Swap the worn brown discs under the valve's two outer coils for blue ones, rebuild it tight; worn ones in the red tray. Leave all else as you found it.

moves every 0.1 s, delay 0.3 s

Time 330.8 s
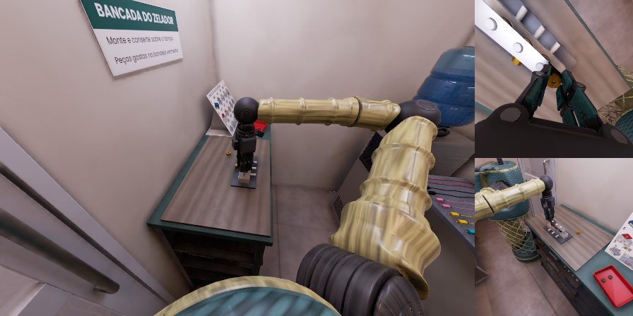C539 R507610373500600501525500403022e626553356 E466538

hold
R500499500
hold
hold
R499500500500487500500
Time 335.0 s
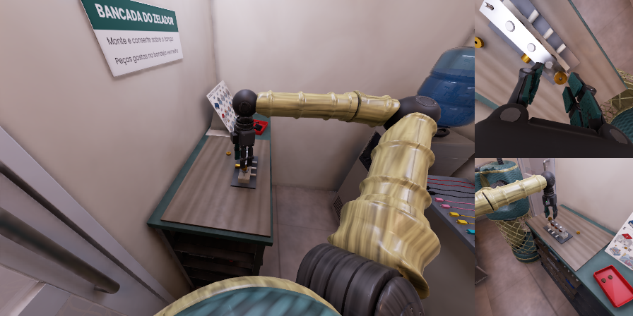C538 R505605378500600500543500410048e624550357 E466538

R490499524501452500500e488496508
R490500525501452500500e487497509
R491500524501453500500e487499509
R491501523501452500500
R491503522501452500500
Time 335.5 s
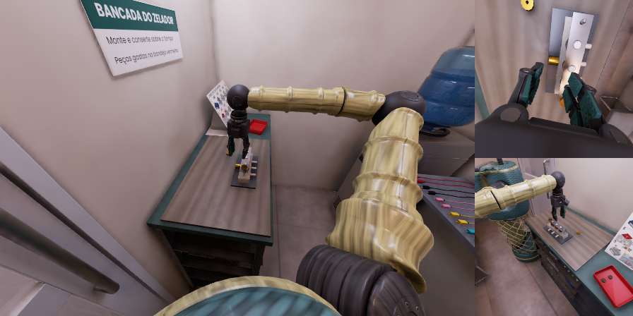C539 R500604391500600500597500476048e617548362 E466538

R491505522501452500500
R491508521501452500500e488504509
R492512520501452500500e489507509
R492515520500451500500e488506509
R492515520500450500500e489505508
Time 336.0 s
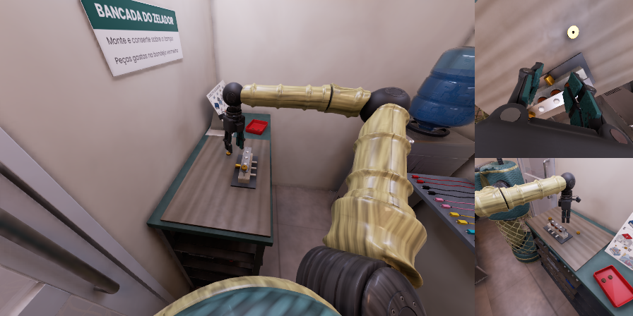C539 R495606404500600500580500560048e610547366 E466538

R492515519501450501500e489507508
R493516518501450501500e491507507
R493516518501452500500e488506508
R493515518501454500500e489505507
R493514516501458500500e489506507
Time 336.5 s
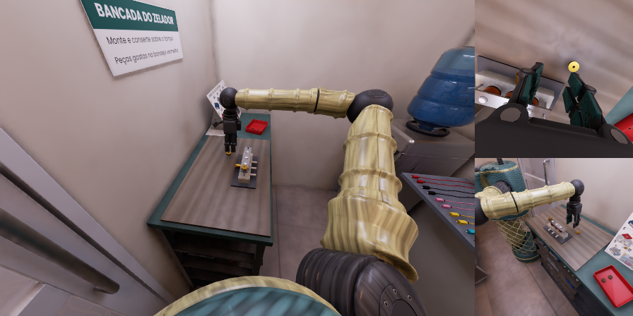C539 R491613415500600499501501600048e604550371 E466538

R495510513501467500500
R496507508501481500500
R497504504501491501500
R499501501
hold
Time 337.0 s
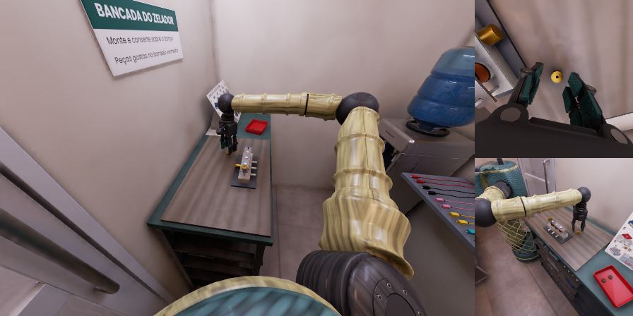C539 R488621424501600500430501571048e598553375 E466538

hold
hold
R499506499500500499492
R499513500
R498515500
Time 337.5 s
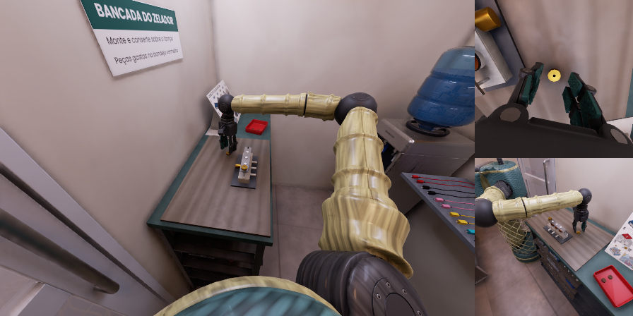C539 R488622426500600500425500566048e597553375 E466538

R499512500
R500508499
R500505499
hold
hold
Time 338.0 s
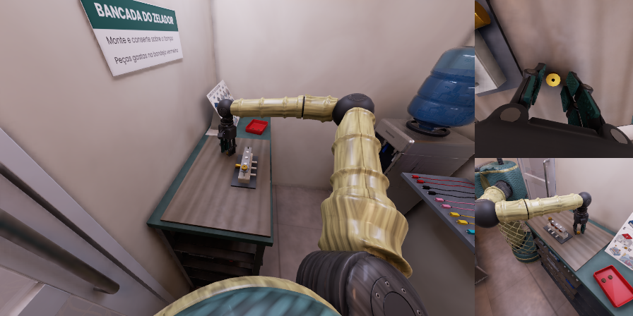C539 R487628426501600500424500566040e596554376 E466538

R500499499500500500472
hold
hold
hold
hold
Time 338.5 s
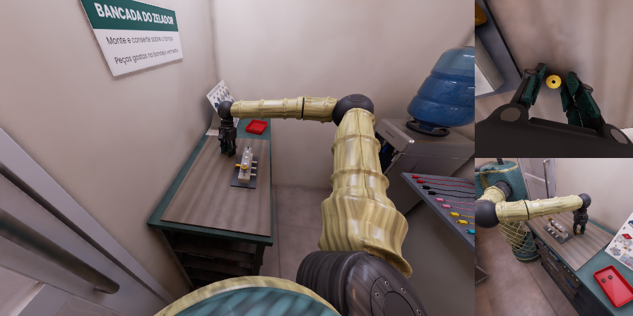C539 R487629426501600500424500566038e596555376 E466538

hold
R499496499
R500491499
R501484499500496500500e504500498
R503479497500489500500
R509474495500476500500
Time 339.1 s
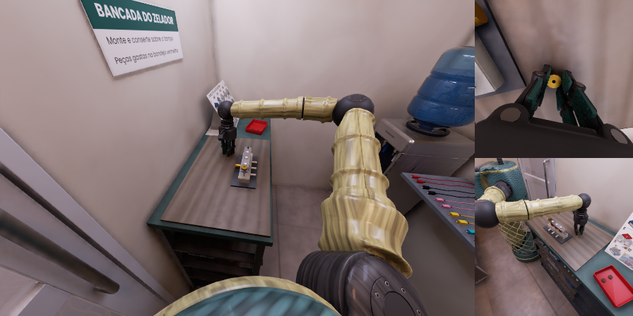C539 R487629425501600500424500566022e596554376 E466538

R513469493500463500500
R517466491500455500500e517499491
R519465490500450500500e519501490
R523471488500447500500e522502488
R526477486500448499500e524506487
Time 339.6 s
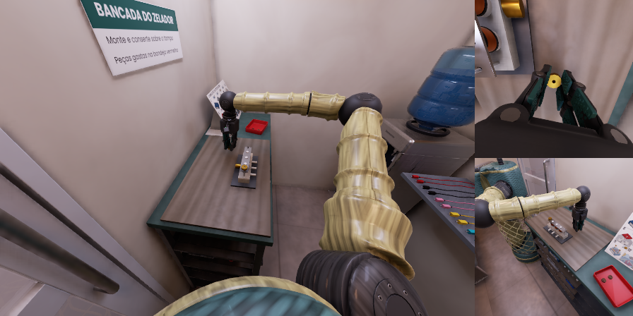C539 R491617424500600500407500536022e601553373 E466538

R531485484500449499500e528511485
R533493483500450499500e530514483
R528499486500460500500e525513485
R519503490499473500500e518511489
R509503495499486499500
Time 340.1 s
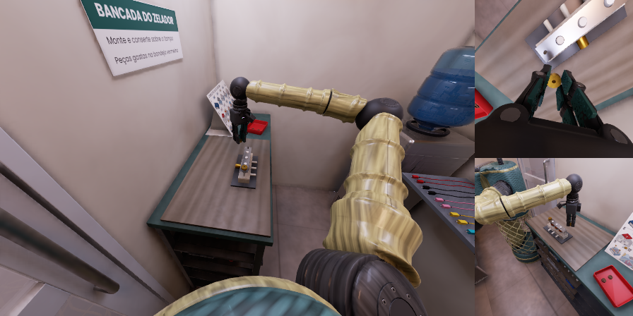C539 R504603417500600501416500446022e614556366 E466538

R502502498
hold
hold
R499504499
R499508498
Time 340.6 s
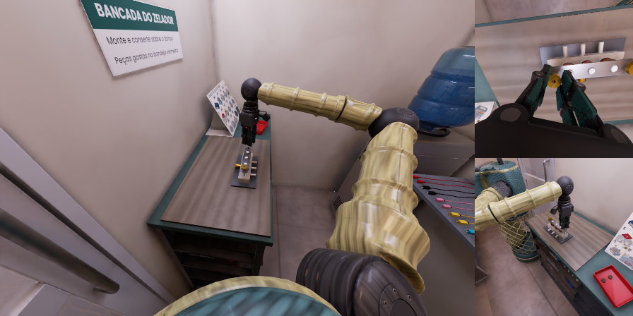C539 R513604413500600500447500415022e622560361 E466538

R499509498
R499506499
R500506499
R500506499
hold
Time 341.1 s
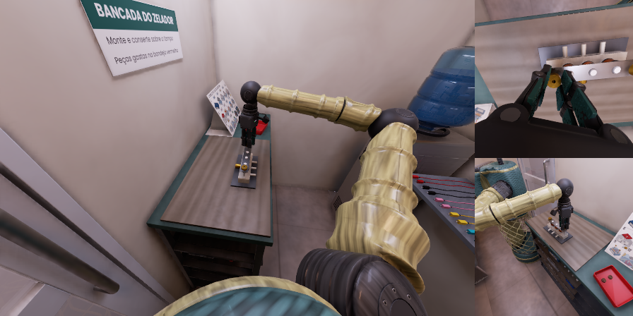C539 R513606412500600500447500415022e622561361 E466538

hold
R499501499500513500500
R499501499500528500500
R499501499500540500500
R499501499500547500500e500500500
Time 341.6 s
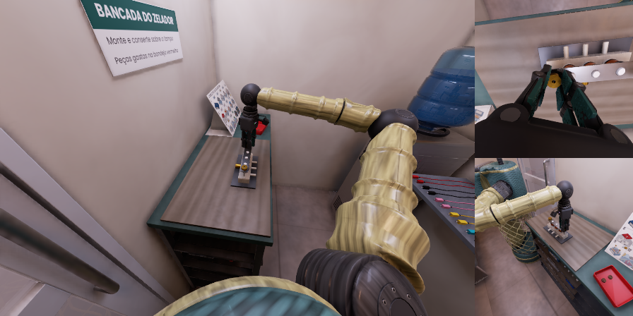C539 R513609412500600500447500415022e622561361 E466538

R499501499500551500500
R499501499500552500500
R499501499500551500500e501502500
R499501499500551500500
R499501499499552501500
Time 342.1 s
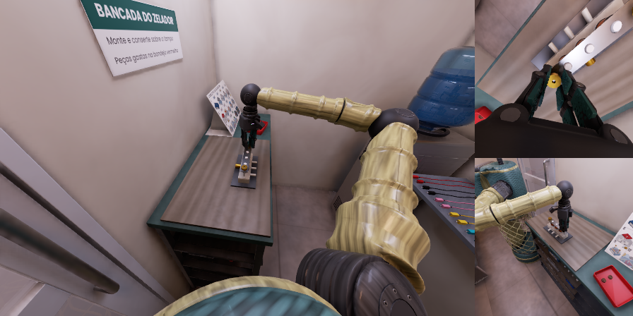C539 R513609412500600500404500472022e622560361 E466538

R499501499499552501500
R499501499500552500500
R499501499500551500500
R499501499499551500500e500500500
R499501499499551500500
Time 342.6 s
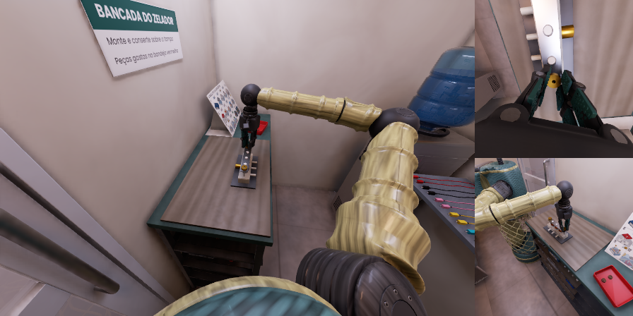C538 R513609413500600500421500561022e622560361 E466538

R499501499500552500500
R499501499499552500500e500500500
R499501499499551501500
R499501499500551500500
R499501499499552500500
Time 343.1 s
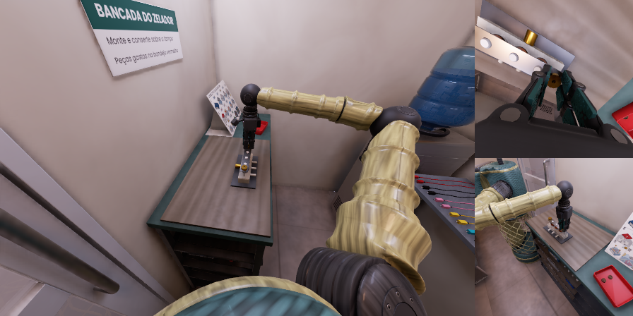C539 R513609412500600501504499600022e622559361 E466538

R499501499499552501500e502501499
R499501499500552500500
R499501499499551500500
R499501499499551501500e501499499
R499501499500552501500
